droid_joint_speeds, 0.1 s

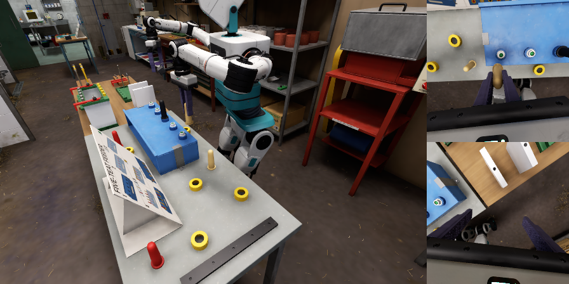R joints 138 75 -121 100 -76 103 53, 400 -439 275, 0 0 -100, -50 -87 0, 128. L joints 103 51 -86 121 -75 98 90, 366 196 233, -1 1 -100, 32 -95 -1, 22. Torso joints 359. Base. Camera 529 1015 643, -26 -78 -57, -94 34 -4

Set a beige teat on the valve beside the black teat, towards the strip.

[0.00, 0.00, 0.00, 0.00, 0.00, 0.00, 0.01, 0.00, 0.02, -0.89, 0.00, -0.57, 0.02, -0.06, 0.32, 0.84, 0.000, 0.000, 0.000, 0.00]
